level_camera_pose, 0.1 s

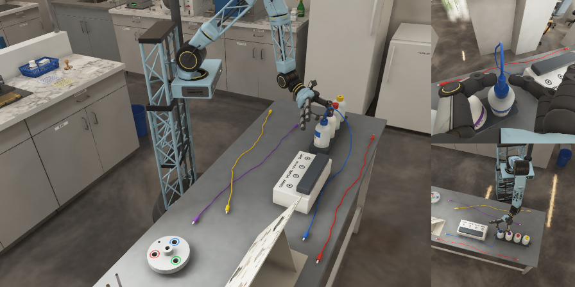R 459 841 1456, 53 38 -76, -82 1 -57, 20, tips 0 -23 158, 30 125 157, 0 21 160, -30 125 157. Base. Camera 1039, -3 55 83, 100 6 0
R615710614553538424418501443020t500500500i500500500m500500500r500500500 B500500500

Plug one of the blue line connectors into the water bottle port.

R615709614553539424418501443020t500501500i500499501
